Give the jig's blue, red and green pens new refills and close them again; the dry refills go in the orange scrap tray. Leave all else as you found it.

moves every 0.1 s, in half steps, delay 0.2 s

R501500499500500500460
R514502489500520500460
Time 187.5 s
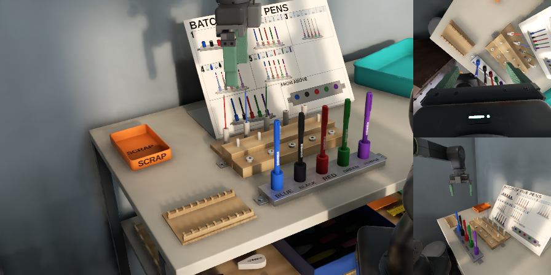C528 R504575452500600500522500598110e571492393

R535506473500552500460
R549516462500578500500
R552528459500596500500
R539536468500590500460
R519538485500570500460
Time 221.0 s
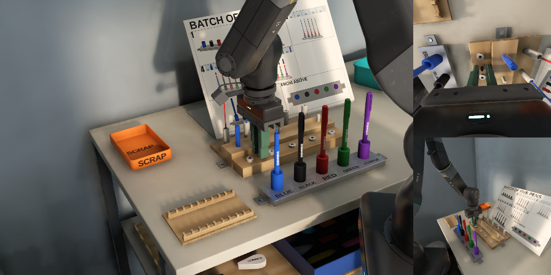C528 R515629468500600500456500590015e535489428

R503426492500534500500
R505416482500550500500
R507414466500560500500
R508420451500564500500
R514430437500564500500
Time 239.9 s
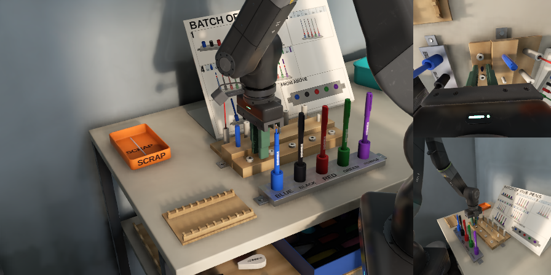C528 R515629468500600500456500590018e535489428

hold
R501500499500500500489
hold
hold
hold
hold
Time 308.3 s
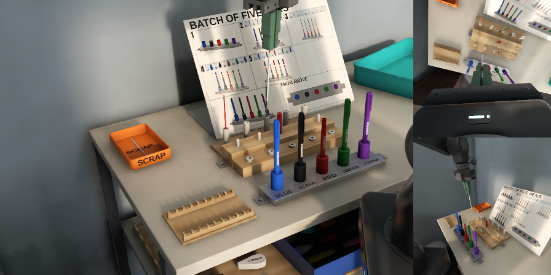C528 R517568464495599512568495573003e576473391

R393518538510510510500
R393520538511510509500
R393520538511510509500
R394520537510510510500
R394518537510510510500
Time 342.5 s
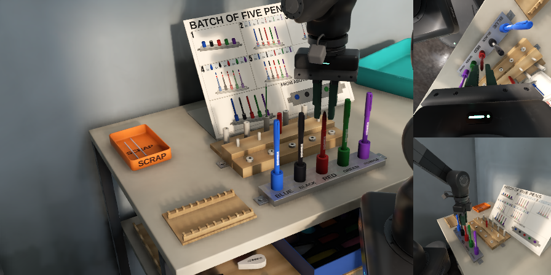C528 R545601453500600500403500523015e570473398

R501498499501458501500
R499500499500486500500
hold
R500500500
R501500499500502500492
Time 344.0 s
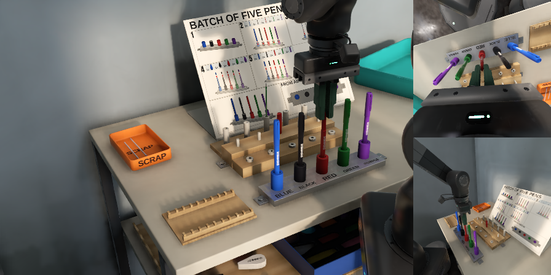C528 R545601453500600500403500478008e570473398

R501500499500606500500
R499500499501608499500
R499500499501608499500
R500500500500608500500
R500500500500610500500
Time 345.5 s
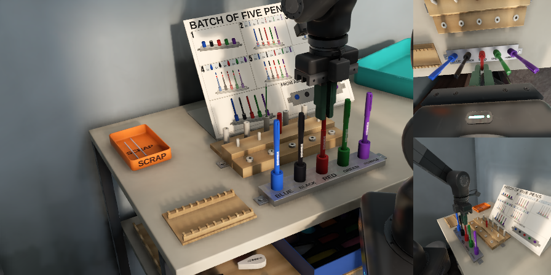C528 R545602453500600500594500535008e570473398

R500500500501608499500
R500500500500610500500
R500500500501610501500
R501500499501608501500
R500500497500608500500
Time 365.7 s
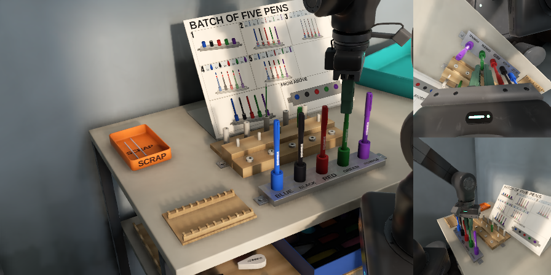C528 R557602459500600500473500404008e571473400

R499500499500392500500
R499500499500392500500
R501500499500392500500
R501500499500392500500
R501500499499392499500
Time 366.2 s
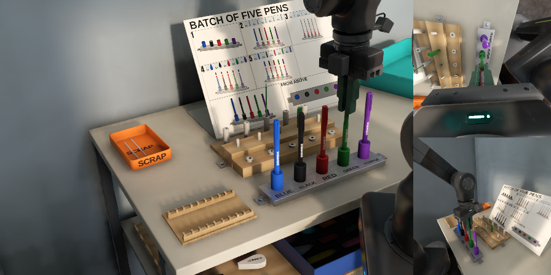C528 R557602459500600501568500427008e571473400

R500498500499390499500
R500498500500390500500
R501498499500392500500
R500498497500392500500
R500498500500392500500
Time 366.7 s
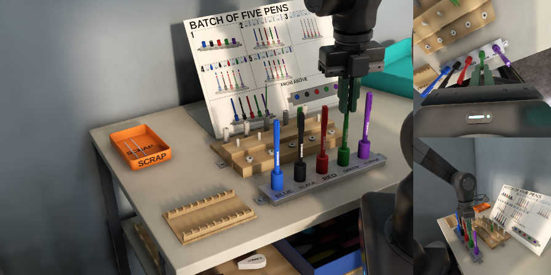C528 R558602459500600500597500522008e572473400

R500498500500392500500
R500498500500392500500
R500498500500392500500
R500498500500392500500
R500498500500390500500
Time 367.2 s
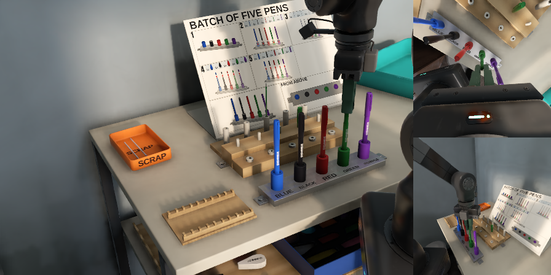C528 R558602459500600500531500595008e572473400

R500498500501390499500
R499498499501392499500
R499498499500392500500
R500498500500392500500
R500498500500392500500
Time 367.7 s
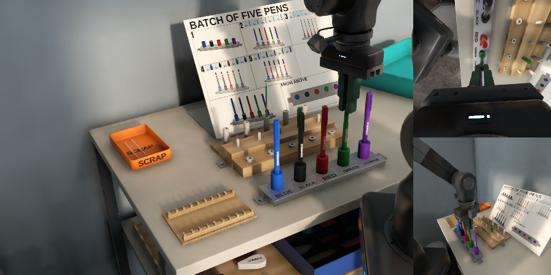C528 R558602459500600500433500574008e571473400

R499498499500398500500
R499498499500410500500
R499498499500438500500
R499498499500472500500
hold
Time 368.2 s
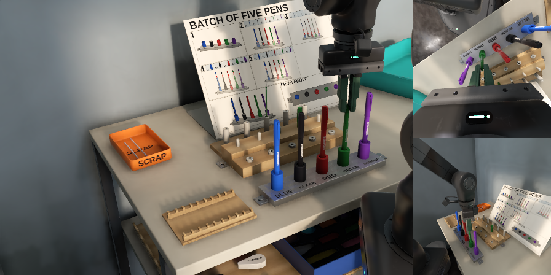C528 R557602460500600500400500491008e571473400

hold
R500498500500500500508
hold
hold
hold
R500500497500506500500
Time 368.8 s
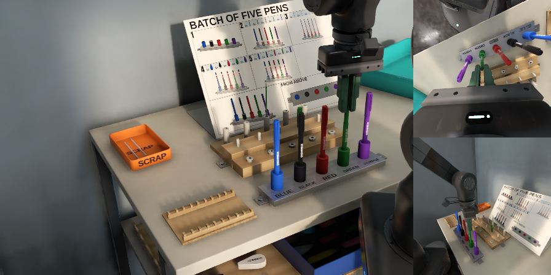C528 R557601460500600500401500484015e571473401

R500500497500534500500
R499500499500566500500
R499500499500588500500
R500500497500602500500
R501500499500608500500
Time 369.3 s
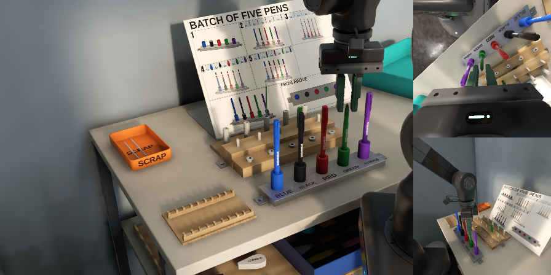C528 R557601460500600500402500519016e571473400

R500500500501608499500
R499500499501608499500
R500498497500608500500
R500498500500608500500
R500500500500610500500
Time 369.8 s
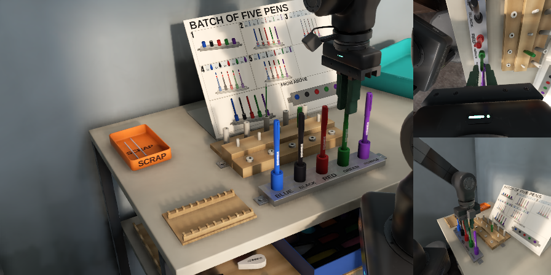C528 R557602459500600500465500594016e571473400

R499500499500610500500
R500500497500608500500
R500500497500608500500
R499500499500608500500
R499498499500608500500
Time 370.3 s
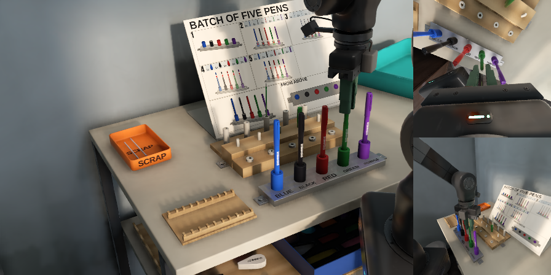C528 R558602459500600500563500577016e571473400

R499498499500608500500
R500500500500608500500
R500500500500608500500
R500500497500608500500
R500500497500608500500
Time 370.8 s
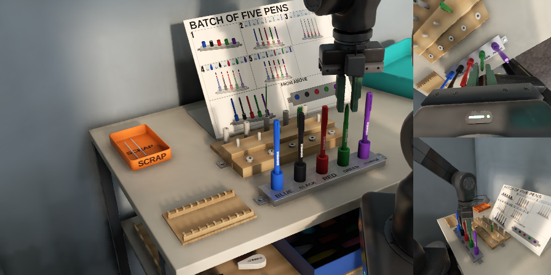C528 R557601459500600500599500485016e571473400

R499500499500608500500
R500498500500610500500
R500498500500610500500
R500500497500608500500
R500500497501608499500
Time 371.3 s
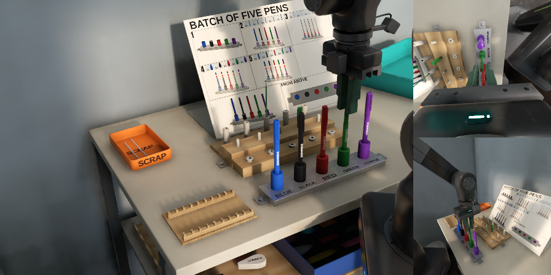C528 R558601459500600500537500407016e571473400

R499500499501606499500
R499500499500596500500
R500500500500578500500
R500498500500546500500
hold
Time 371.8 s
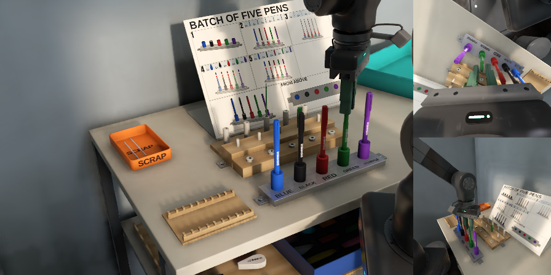C528 R557602459500600500444500417016e571473400

hold
hold
R500500497500500500491
hold
hold
hold
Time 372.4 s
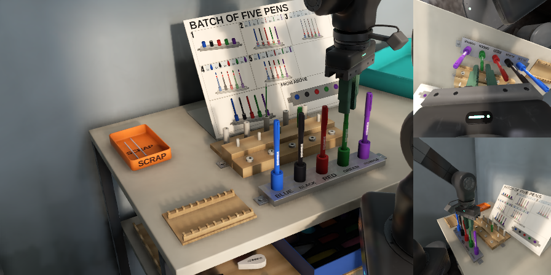C528 R558601459500600500434500425016e571473400

hold
hold
R500500500500482500500
R500500500500450500500
R499500499500422500500
R499500499500402500500
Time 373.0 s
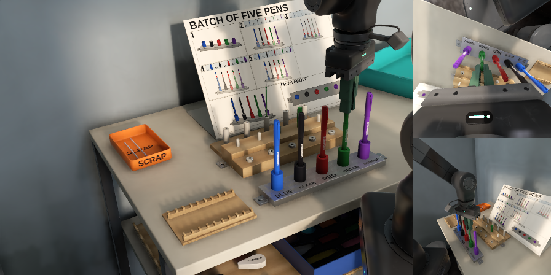C528 R558601459500600500438500421007e571473400

R499500499500394500500
R499500499500392500500
R500500497500392500500
R501500499500392500500
R500500500500392500500
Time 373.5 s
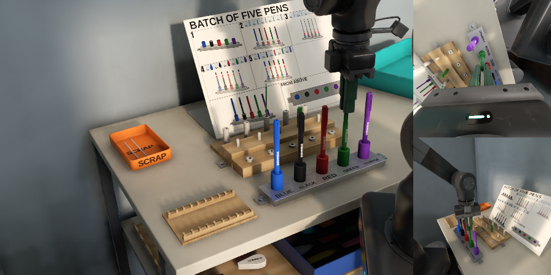C528 R557601459500600500524500403007e571473400

R500500500499392501500
R499500499499392501500
R499500499500392500500
R500500497500390500500
R501500499500392500500
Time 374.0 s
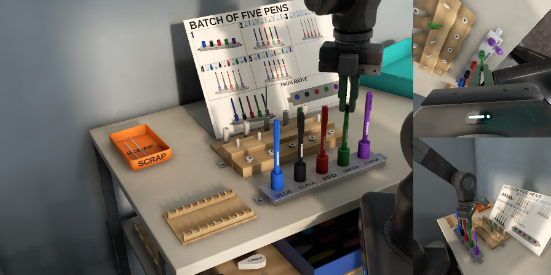C528 R557601459500600500596500471007e572473400

R500500500500392500500
R499500499500392500500
R499500499500392500500
R501500499500392500500
R501500499500392500500
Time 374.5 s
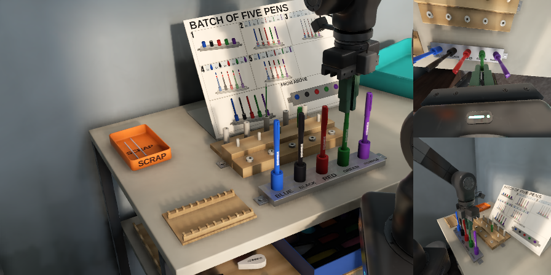C528 R557601459500600500574500567007e572473400

R500500500500390500500
R499498499500390500500
R499498499500392500500
R500500500500392500500
R500498500500392500500
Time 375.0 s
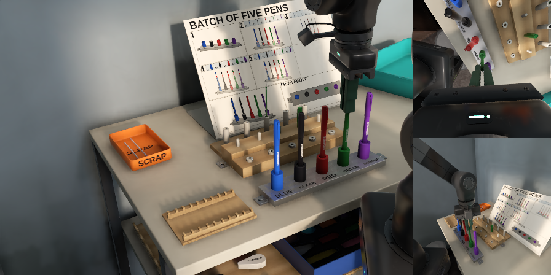C528 R558601459500600500479500598007e572473400

R500498500500392500500
R499498499501392501500
R499498499501398501500
R500500500500410500500
R500500500500438500500
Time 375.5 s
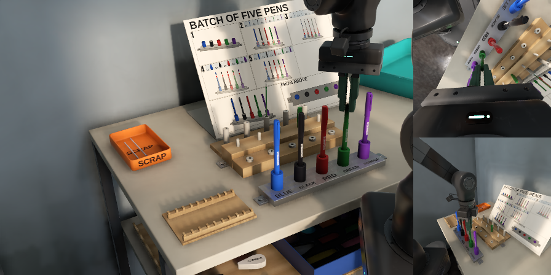C528 R557601459500600500405500532007e572473400

R499500499500472500500
R500500497
hold
hold
hold
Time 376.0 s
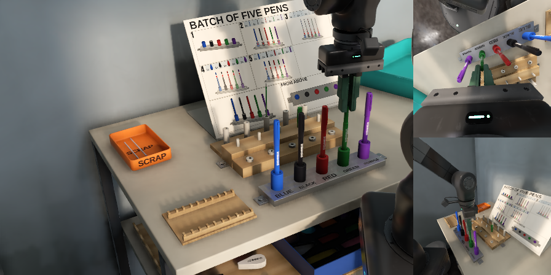C528 R557601459500600500401500484007e572473400

R500500500500500500508
hold
hold
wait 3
R499498499500506500500
R499498499500534500500
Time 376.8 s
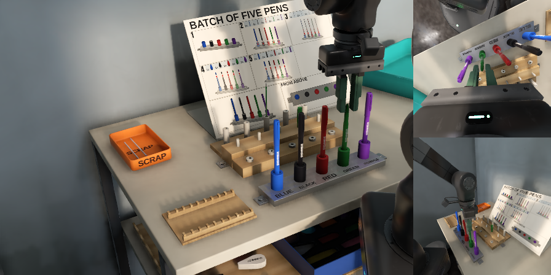C528 R558601459500600500401500485015e571473400

R500500497500564500500
R501500499501588499500
R500500500501602499500
R499500499500608500500
R499500499500608500500
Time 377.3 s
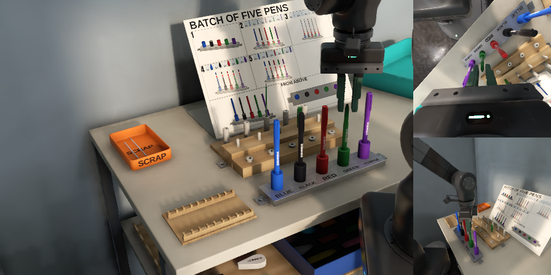C528 R558601459500600500404500528015e572473400

R499498499500608500500
R499498499500608500500
R500500500500608500500
R501500499500608500500
R500500497500610500500
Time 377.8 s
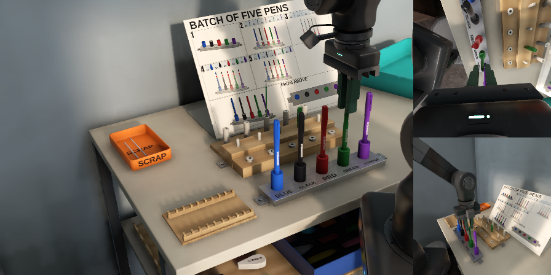C528 R557601459500600500475500597015e572473400

R499500499500610500500
R500500500500608500500
R500498500500608500500
R499498499500608500500
R499500499500608500500
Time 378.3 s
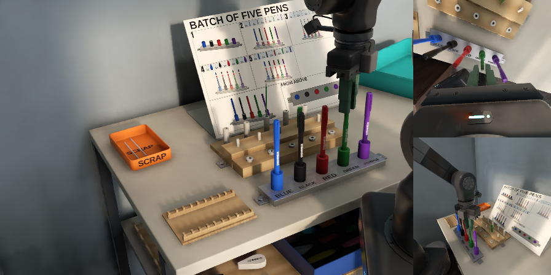C528 R558601459500600500571500570015e572473400

R499500499500608500500
R501500499500608500500
R501500499500608500500
R499500499500608500500
R499500499500608500500
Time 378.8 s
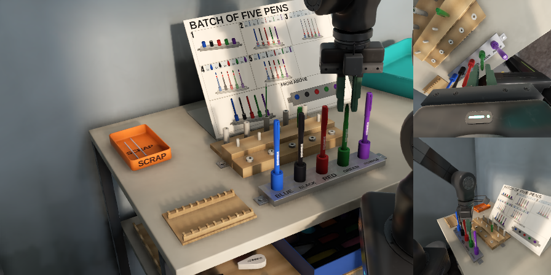C528 R558601459500600500597500475015e572473400

R500498500500608500500
R500498500500610500500
R499500499500610500500
R500500497500608500500
R500500497500606500500
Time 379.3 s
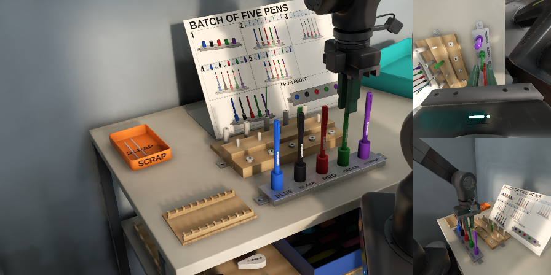C528 R558601459500600500527500404015e572473400

R499500499500596500500
R500500500500578500500
R500498500501544499500
R499498499501514499500
R499500499500502500500
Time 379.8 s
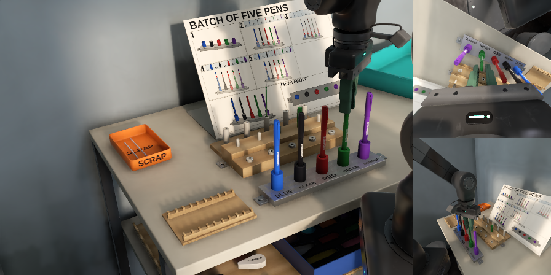C528 R558601459500600500439500421015e572473400

hold
R500500500500500500492
hold
hold
hold
